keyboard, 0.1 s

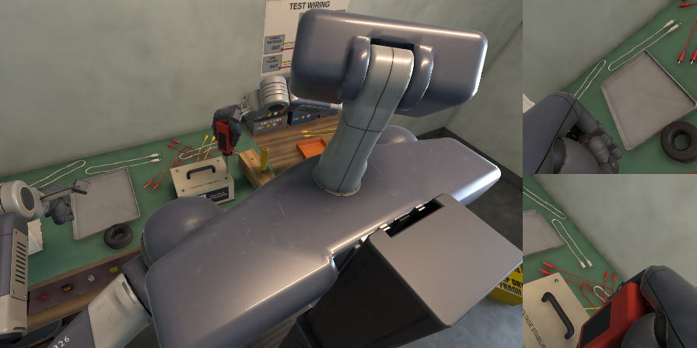R -76 507 606, -16 99 -2, -80 -11 59, 36, tips 6 14 123, 21 63 126, 4 67 127, -13 55 122, -28 56 109. L -430 569 347, 0 100 0, 48 0 -88, 0, tips 21 -44 80, 18 -47 124, 6 -43 74, -10 -40 66, -22 -39 59. Base. Camera 789, 6 73 68, 100 -8 0

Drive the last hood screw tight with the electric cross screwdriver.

R> x15
